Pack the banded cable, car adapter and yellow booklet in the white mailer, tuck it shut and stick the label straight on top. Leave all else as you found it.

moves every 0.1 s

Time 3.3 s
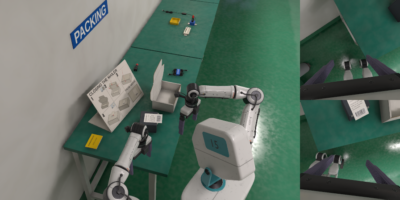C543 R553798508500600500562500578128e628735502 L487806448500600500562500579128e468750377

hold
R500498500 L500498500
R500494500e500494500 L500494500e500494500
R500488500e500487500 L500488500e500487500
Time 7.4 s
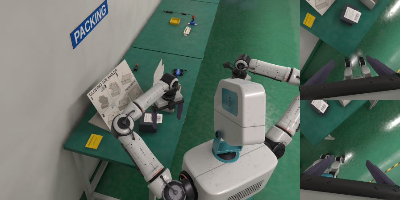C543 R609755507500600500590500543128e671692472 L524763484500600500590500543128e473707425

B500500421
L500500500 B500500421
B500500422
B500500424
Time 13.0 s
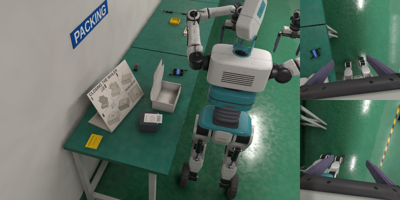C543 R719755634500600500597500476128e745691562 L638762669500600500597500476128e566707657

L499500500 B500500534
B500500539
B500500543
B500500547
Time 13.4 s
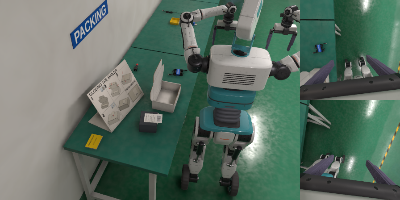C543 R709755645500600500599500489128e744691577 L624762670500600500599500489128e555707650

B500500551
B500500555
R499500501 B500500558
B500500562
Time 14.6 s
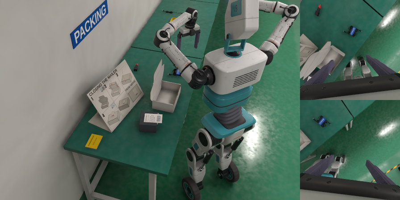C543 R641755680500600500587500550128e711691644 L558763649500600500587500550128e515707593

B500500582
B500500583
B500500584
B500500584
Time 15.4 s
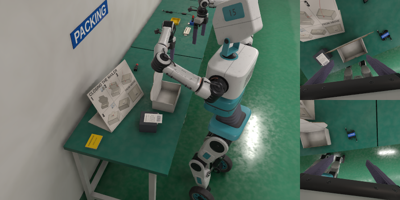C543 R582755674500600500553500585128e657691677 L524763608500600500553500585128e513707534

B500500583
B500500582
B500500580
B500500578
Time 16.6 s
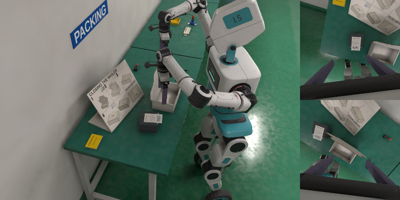C543 R517755620500600500485500599128e575691672 L516763532500600500484500599128e554707470

B500500553
B500500549
B500500545
B500500541
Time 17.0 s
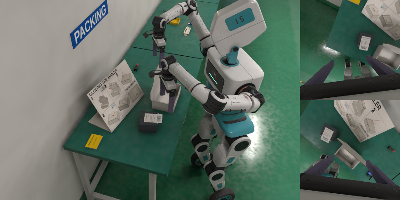C543 R510755604500600500470500595128e558691663 L522763516500600500470500595128e569707461

R500500501 B500500537
B500500533
B500500528
B500500523
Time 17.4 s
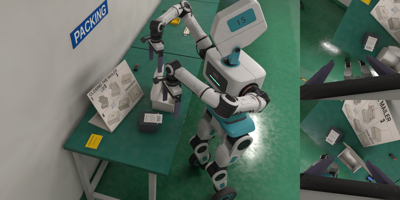C543 R506755593500600500461500592128e548691656 L527763507500600500461500592128e579707455

B500500519
L499500501 B500500515
R501500501 B500500510
hold
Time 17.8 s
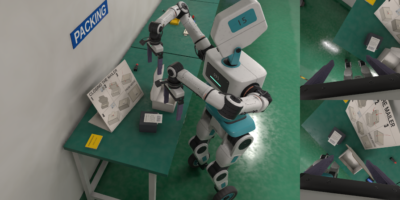C543 R505755588500600500457500590128e543691652 L529763503500600500457500590128e584707454

hold
hold
hold
R499501502500501500500
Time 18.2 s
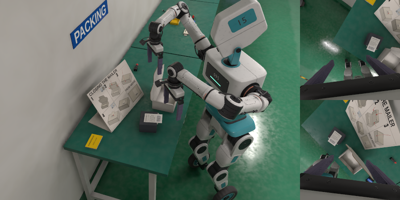C543 R505755588500600500458500591128e544691653 L528763503500600500457500590128e584707454

R496503511501505501500
R492507524502511502500
R487511538502518503500
R483515549503523504500
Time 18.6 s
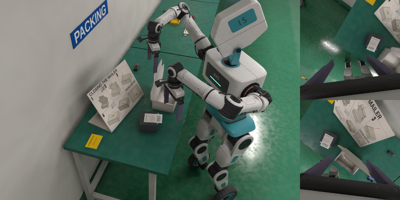C543 R501758598497600502473497596128e546695659 L528763503500600500457500590128e584707454

R481519553504524504500
R482521552504525505460
R483523551504525505460
R483525551504525505460
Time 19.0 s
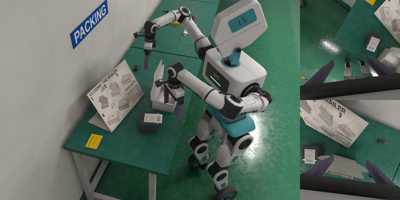C543 R492769624492599509516492598113e550707669 L529763503500600500457500590128e584707454

R483528550505525504460
R483529549505525504467
R483530549504525505500
R484530549504525505500
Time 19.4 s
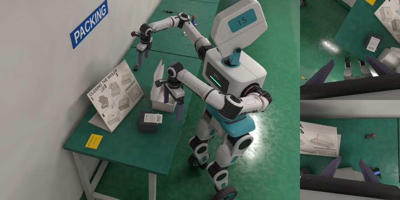C543 R484782645492598517552490584070e551720676 L528763503500600500457500590128e584707454

R485530548505526505500
R484530548505526505500
R484530548505525505500
R485531548504525505500
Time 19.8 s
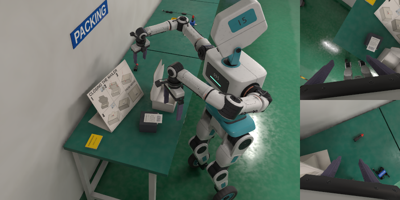C543 R477795666494596526581490557070e551727677 L528763503500600500457500590128e584707454

R485533547504525505500
R485535546504525505500
R487537545505525505500e490563494
R488539543505526505500e486552487
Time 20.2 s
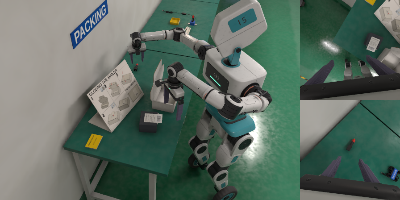C543 R471812686499595532597494522070e547747676 L528762503500600500457500590128e584707454

R486538541505525505500
R487538539504524505500
R490531532504520504500
R493522524504514503500
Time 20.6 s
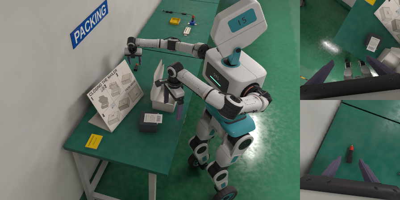C543 R467825699505593535600498491070e538762666 L528763503500600500457500590128e584707454

R496511514503507502500
hold
hold
hold
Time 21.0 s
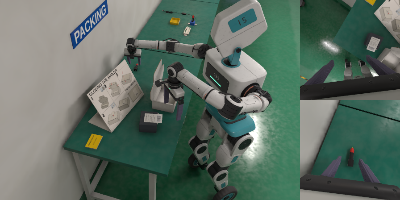C543 R466828703506593537599500485070e536763664 L529763503500600500457500590128e584707454

hold
hold
R502510502500501500500
R504520503
R503522503500501500500
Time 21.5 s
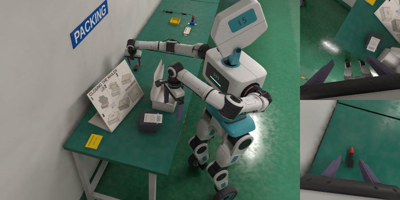C543 R467831703506593537599500484070e536764663 L529763503500600500457500590128e584707454

R502518502
R501515502
R501513503
R500508502
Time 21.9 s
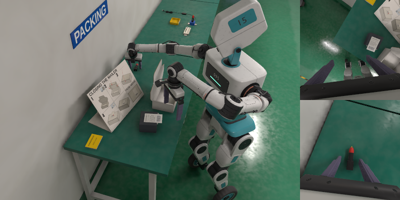C543 R467840705506593537599500483070e535767662 L528763503500600500457500590128e584707454

hold
hold
R500500500500500500460
R500500500500500500460
R500500500500500500460
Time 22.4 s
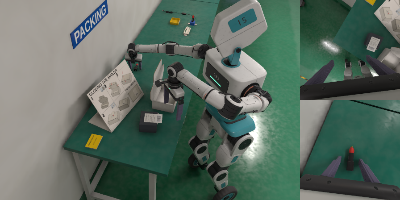C543 R467841705506593537599500484070e535767661 L528763503500600500457500590128e584707454

hold
R500500500500501500460
R500500500500500500464
hold
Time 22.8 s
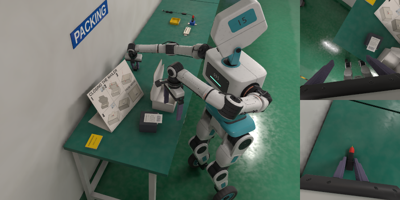C543 R467841705506593537599500483030e535767661 L528763503500600500457500590128e584707454

R500500500500500500500
hold
R500500500
hold
hold
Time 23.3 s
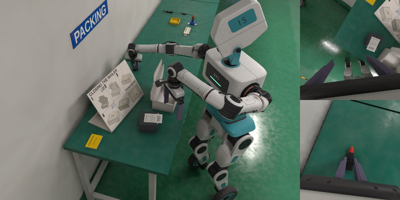C543 R467841705506593537599500483025e535767661 L528763503500600500457500590128e584707454

R500492499
R499482496500501500500
R499472490498504501500
R499464482496509503500
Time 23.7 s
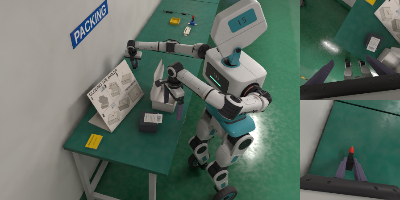C543 R467833702506593536598501481025e536764663 L528763503500600500457500590128e584707454

R499461474494517506500e503492506
R499462466492524508500
R499464462490528509500
R498464460489529510500
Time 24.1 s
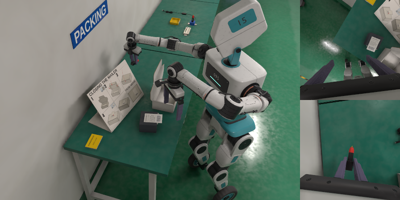C543 R466816689505597523586508449025e537761666 L528763503500600500457500590128e584707454

R498465460489529510500e505490507
R498466460489529510500e507485510
R498467460488529510500e510480513
R500468459487529509500e511476514
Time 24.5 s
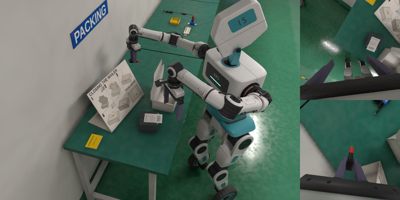C543 R466799669494600505549507413025e541754670 L528763503500600500457500590128e584707454

R502469457486530508500e511480512
R504470455485529507500
R506473454484528505500e512493508
R508475453483527504500
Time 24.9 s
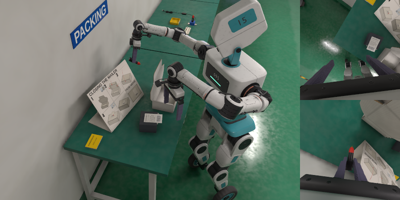C543 R468786649483598489508490401025e546748675 L529762503500600500457500590128e584707454

R509477452483527504500e505519500
R511477451482527503500e505521499
R513475449483525503500e502516498
R514473447485522502500
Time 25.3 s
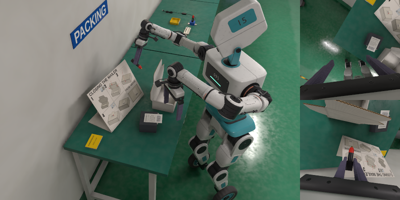C543 R474775627470592474471466411025e548756675 L528763503500600500457500590128e584707454

R514472446489515501500
R514473448493508500500
R514478456496503499500e509429508
R513482464497501497500e511422500
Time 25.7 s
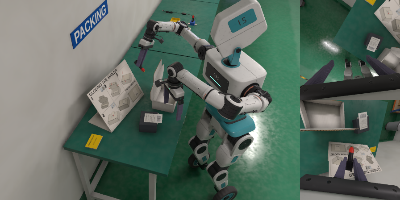C543 R480765607468590471460460418025e549735677 L528762503500600500457500590128e584707454

R511485467498500495500e505436491
R514485461497500494500
R521486453497500491500
R529490448497499489500
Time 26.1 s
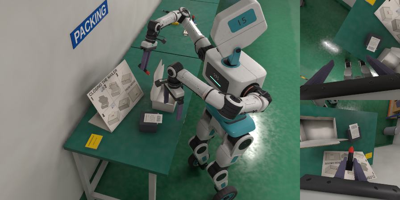C543 R489759588479593469455463419025e549708670 L528763503500600500457500590128e584707454

R534496447497499488500
R536500449497500488500
R537502450496500488500
R533503457496499490500e488486478
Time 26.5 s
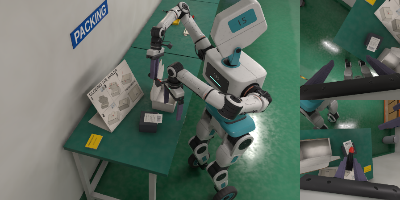C543 R504760569494594467450468420025e545694656 L528763503500600500457500590128e584707454

R525503468497499493500e490491483
R515501480498500495500e494495489
hold
hold
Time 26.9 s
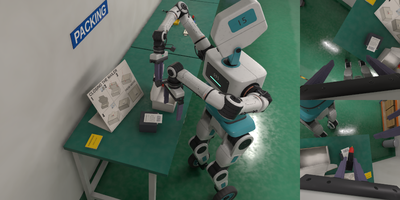C543 R511760559501594465448471420025e542691651 L528763503500600500457500590128e584707454

hold
R500500500
hold
B500500498
B500500487
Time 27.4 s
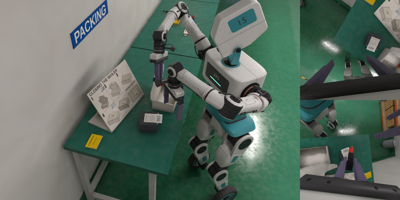C543 R511760560501594465447471420025e543691651 L528763504500600500458500591128e584707454

B500500470
B500500456
R499500502 L500500502 B500500451
B500500456
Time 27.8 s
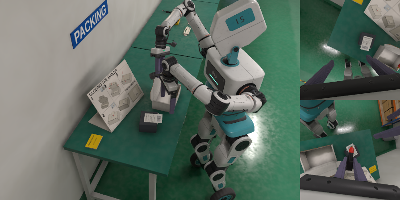C543 R512760575496593465437470428025e554691660 L522763517500600500470500595128e572707459

B500500470
B500500487
R500500498 L500500498 B498500490
B496500478
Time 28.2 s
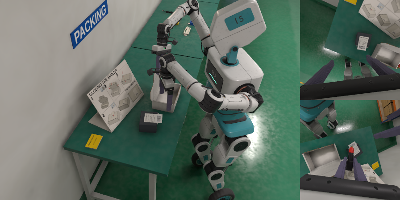C543 R514760581494594465433471432025e561691665 L520763522500600500476500597128e565707463

R501500501 L500500501 B494500462
B492500449
L500500502 B490501439
B490501433
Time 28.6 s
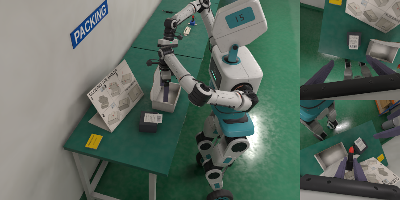C543 R523760600489593466423470444025e581691673 L519763541500600500492500600128e555707473

R501499500 B489501430
B489501430
B490500434
B491500441
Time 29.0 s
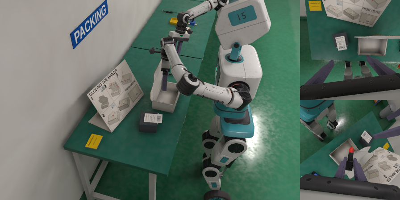C543 R536760619482593469414470459025e611691681 L521763562500600500511500599128e543707491

B492500450
B494501462
B496501476
R499500499 L499500499 B499500489
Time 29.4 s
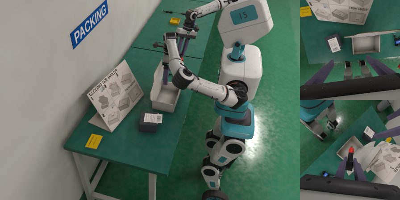C543 R547760630478593472409470471025e628691682 L525763575500600500523500597128e538707502

R498500498 L499500498 B504499488
B510499474
R500501502 L500501502 B516500457
B520500446
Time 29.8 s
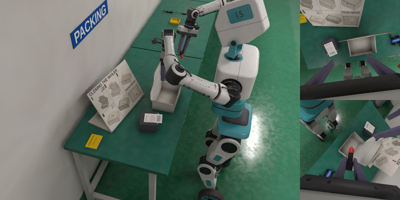C543 R549760637477594474407470477025e634691683 L523763584500600500530500595128e530707510

B520499445
B517499453
B511499468
L500499499 B505500486
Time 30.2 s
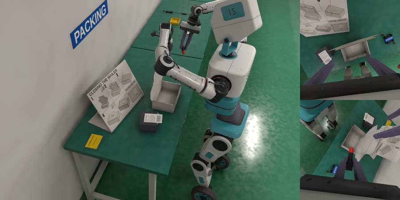C543 R553761652473593477405470491025e644691684 L520763603500600500544500590128e516707528

R500499498 L500499498
hold
hold
hold
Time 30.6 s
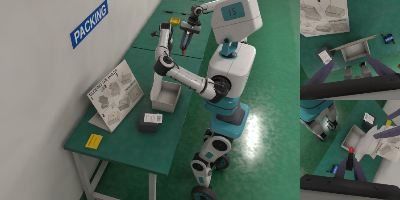C543 R553760651473594477405470491025e644691684 L520763602500600500544500590128e516707528

hold
hold
hold
L508506487501493495500
L517513474501485488500
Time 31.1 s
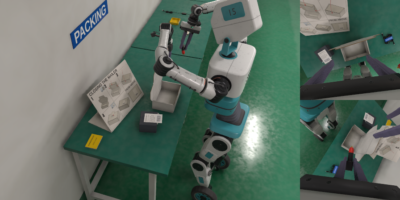C543 R553760651473594477405470491025e644691684 L521764600503600501540498592128e515708525

L524516463501477481500
L530515460501470477500
L532511465500468474500e497521445
L530505474499468473500
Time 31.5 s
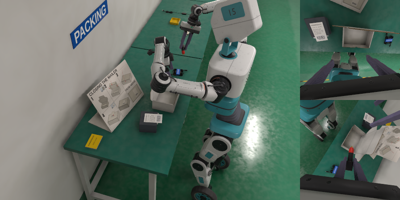C543 R553760651473593477405470491025e644691684 L534770584533594511497490599128e512717503

L525498484499468473500
L519494491499468473500
L512489498499468473500
L504485504500468473500
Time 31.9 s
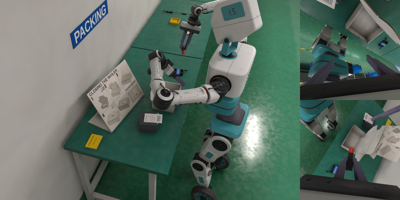C543 R553760651473594477405470491025e644691684 L542768580557575533447502585128e515726484

L495482509501469473500e514514467
L487480511502469473500e515512471
L477478513503469473500e515512474
L467478513504469473500
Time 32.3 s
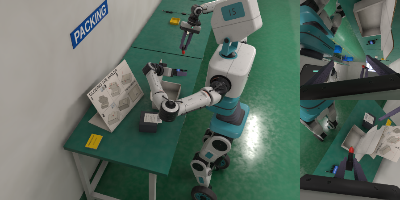C543 R553760651473594477405470491025e644691684 L537759585559548564420529552128e522732471

L456478512505469474500
L448478509506469474500
L439479505507469473500
L432481500508470474500
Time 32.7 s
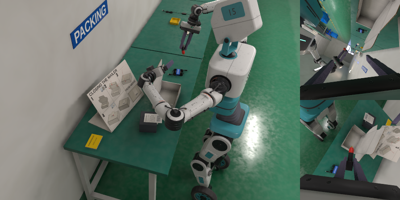C543 R553760651473594477405470491025e644691684 L514749588536521591422560517128e528737462

L426484493509470474500
L421488486509469474500
L417494479510469474500e507504492
L415498472511470474500e505503495
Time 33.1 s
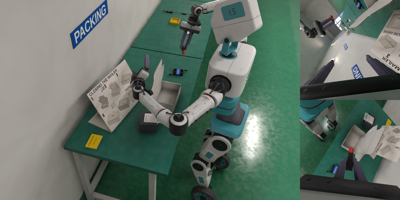C543 R553760651473594477405470491025e644691684 L479744582494500600450586497128e533740458

L414504465511470474500
L416511459511470473500
L421519454512471472500
L426526450512472472500
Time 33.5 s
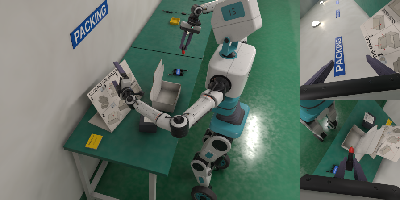C543 R553760651473594477405470491025e644691684 L442749563450495587491600500128e533743458

L433535449512473471500
L440542450512475470500
L449549452512476469500
L458552454512476469500
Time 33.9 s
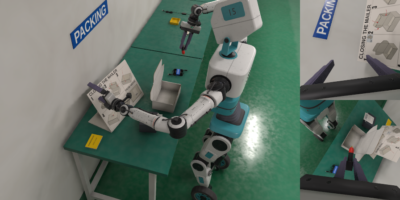C543 R553760651473594477405470491025e644691684 L418764543424508565528594520128e531747460

L468556456512476469500e494518509
L475556459513475470500e493520511
L483559463514475470500e492517513
L490555466514474471500
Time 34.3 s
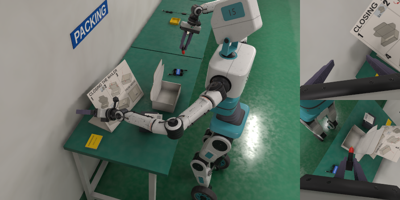C543 R553760651473594477405470491025e644691684 L405793522416540536554561558128e528753464

L499555472514474471500
L505553478515474472500
L512551486515474473500
L518547492514474473500
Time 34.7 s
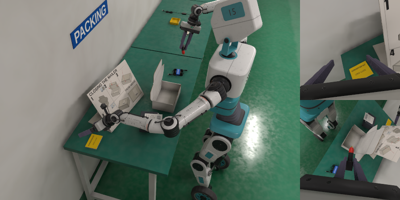C543 R553760651473594477405470491025e644691684 L406814512426565520545526585128e524759472

L518536497511479478500
L515524501508486485500
L509512502504492492500
hold
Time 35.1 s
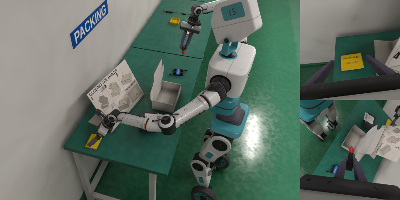C543 R553760651473594477405470491025e644691684 L414828511444582513522500598128e521761477

L500500500
L500500500500501500500
hold
hold
